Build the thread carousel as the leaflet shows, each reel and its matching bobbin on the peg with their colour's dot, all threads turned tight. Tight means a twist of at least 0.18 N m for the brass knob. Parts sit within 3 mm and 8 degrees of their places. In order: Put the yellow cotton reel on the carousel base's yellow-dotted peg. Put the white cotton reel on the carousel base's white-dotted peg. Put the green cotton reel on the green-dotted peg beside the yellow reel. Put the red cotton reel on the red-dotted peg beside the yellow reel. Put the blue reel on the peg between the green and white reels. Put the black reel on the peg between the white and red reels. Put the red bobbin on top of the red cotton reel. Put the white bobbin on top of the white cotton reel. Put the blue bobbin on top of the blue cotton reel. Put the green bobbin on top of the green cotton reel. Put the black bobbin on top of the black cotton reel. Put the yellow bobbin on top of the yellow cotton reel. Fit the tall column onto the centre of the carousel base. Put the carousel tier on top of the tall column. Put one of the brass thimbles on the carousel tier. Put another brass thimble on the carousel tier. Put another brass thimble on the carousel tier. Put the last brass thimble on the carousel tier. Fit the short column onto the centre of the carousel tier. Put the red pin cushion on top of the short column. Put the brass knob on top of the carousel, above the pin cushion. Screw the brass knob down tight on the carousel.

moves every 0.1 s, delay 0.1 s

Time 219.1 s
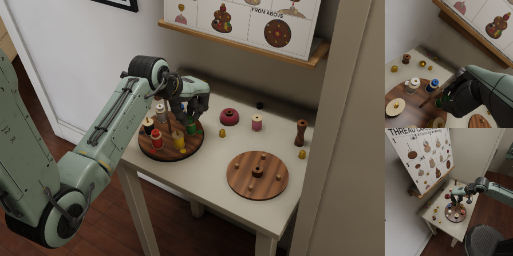C544 R484678444500600500564500577013t519540649i531572650m508571650r487551567e432630340

Ri500501500m500501500
Rt500499500i500501500m500501500
Rt500497500i500503500m500504500
Rt500495500i500504500m500505500
Rt500497500i500504500r500499502
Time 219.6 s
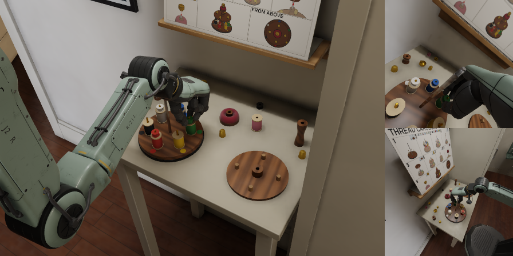C544 R484679444500600500564500577017t519538648i531574650m508573650r487551567e432630340

R500499500t500499500i500501500m500501500r500498506
R500493500t500497500i500504500m500503500r500499506
R502487501t500494500i500507500m500507500r500499507
R509487503t500490500i500510500m500510500r500499506
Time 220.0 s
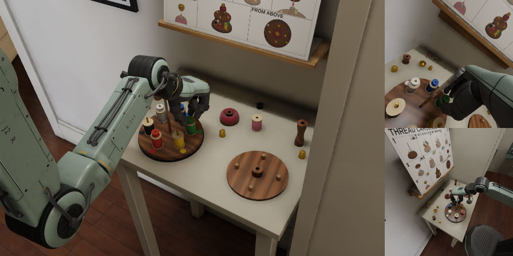C544 R484677444500600500564500577024t519535648i531578650m508577650r487550572e432630340

R518491505t501489500i500511500m500511500r500499505
R528497509t501491500i500508500m500508500r500499503
R536502512500501500500m500505500r500500502
R540506516500503500500
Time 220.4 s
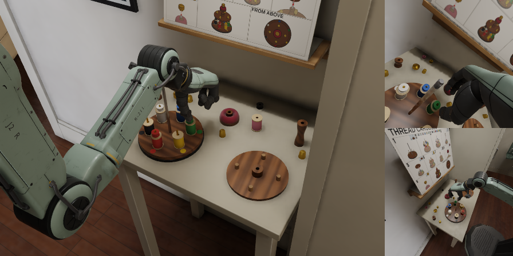C544 R492673446500600500564500577048t520523648i531590650m508590650r487548579e435630346

R540509518500505500500t500499500
R539511521500507499500
R537512524500507499500
R534514527500506499500
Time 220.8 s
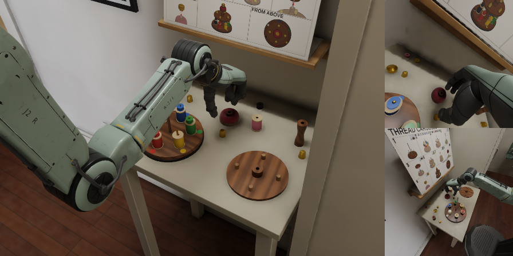C544 R510677453499600500569501572052t520521648i531592650m508592650r487549580e444628358

R533515528501504499500
R531515526501502499500
R529514522
R523511516
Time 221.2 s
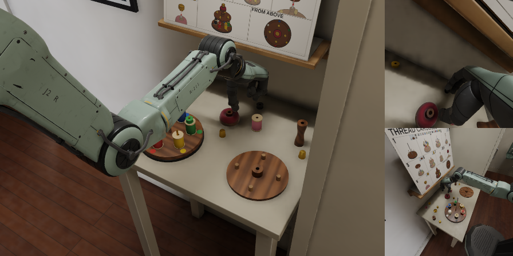C544 R525684465499600499573501568052t520521648i531592650m508592650r487549580e455622372

R516508511
R508504505
R502501501
R499500500
